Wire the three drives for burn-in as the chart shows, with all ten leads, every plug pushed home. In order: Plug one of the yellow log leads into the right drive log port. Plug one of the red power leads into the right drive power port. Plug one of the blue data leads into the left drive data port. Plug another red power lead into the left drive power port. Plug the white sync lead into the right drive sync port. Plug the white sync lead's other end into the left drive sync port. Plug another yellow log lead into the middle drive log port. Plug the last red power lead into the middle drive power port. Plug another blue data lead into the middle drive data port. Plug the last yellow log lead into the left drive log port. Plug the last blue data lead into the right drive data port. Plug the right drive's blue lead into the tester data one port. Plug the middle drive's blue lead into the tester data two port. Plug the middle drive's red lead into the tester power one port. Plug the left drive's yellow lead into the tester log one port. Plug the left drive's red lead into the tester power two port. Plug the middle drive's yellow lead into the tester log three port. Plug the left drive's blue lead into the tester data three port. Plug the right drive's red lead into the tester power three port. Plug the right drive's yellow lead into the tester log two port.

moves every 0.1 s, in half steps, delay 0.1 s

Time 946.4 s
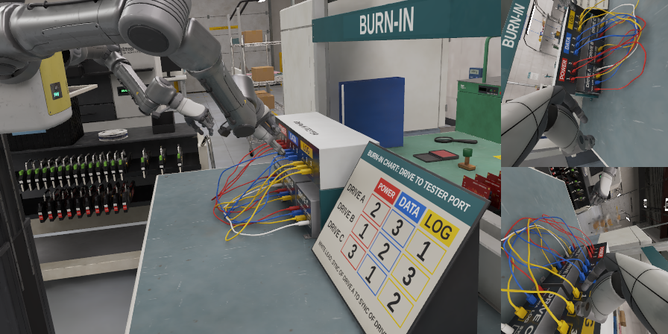C516 R512574535560579510486497599013t515529634i516571635m506547580r489544571e459489436 L451581652528582551412500547014t515471634i517428635m507453580r489457571e354499687

R412502440506528483500e479498458
R418504433504532485500e479508462
R445510430501536494500
R478510434500538500500
R501512437501538506500
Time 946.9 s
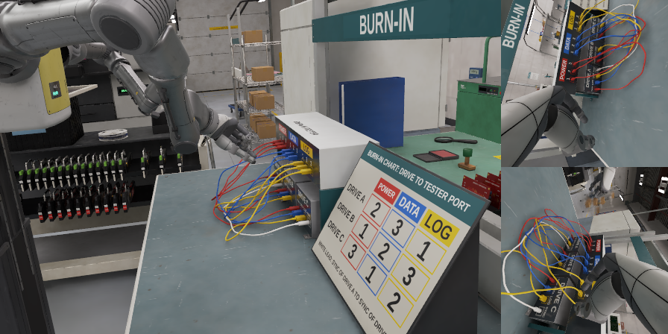C516 R494574519570571496512493599014t515529634i516572636m506547580r489543571e454488425 L451581652528582551412500547014t515471634i517428635m507453580r489457571e354498687

R511512438501538510500
R511512438501536512500e493494493
R507510439499536512500
R503508439499536510500
R499510440499536510500
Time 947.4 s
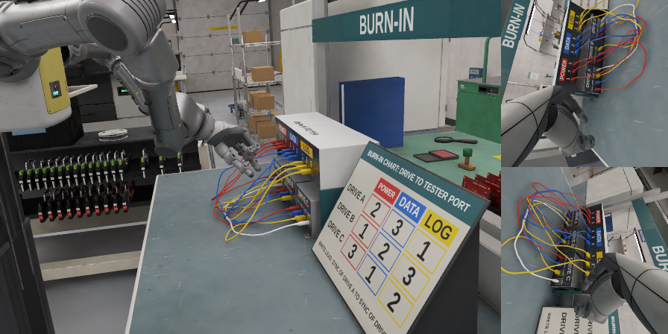C516 R495578502559577475544495589014t515529634i516572636m506547580r489543571e451488421 L451581652528582551412500547014t515471634i517428635m507453580r489457571e354499687

R498510446501532510500
R492508453501528508500e495494493
R467504462501520506500e493494491
R436502471498512504500
R418500473498508502500
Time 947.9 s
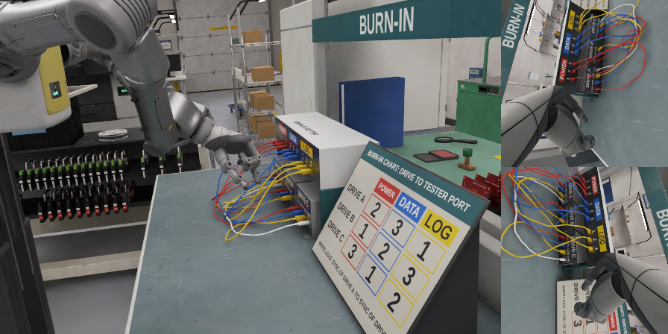C516 R492580489544581462566499575014t515529634i516572636m506547580r489544571e448487417 L451581652528582551412500547014t515471634i517428635m507453580r489457571e354499687

R419502475500506502500
R446502482500504502500
hold
R498500498
hold
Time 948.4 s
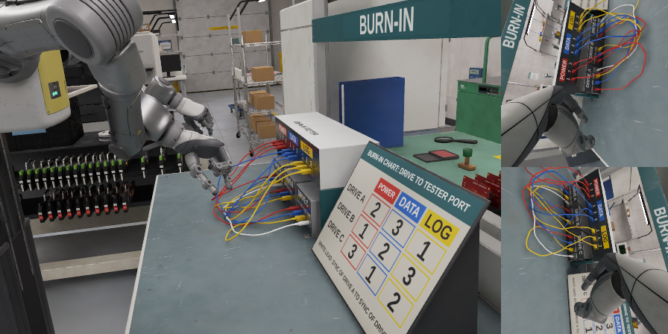C516 R476581484541582460570500572014t515529634i516572636m506547580r489543571e444490412 L451581652528582551412500547014t515471634i517428635m507453580r489457571e354499687

R498498500
hold
R496498498
R496500498
Re505496505
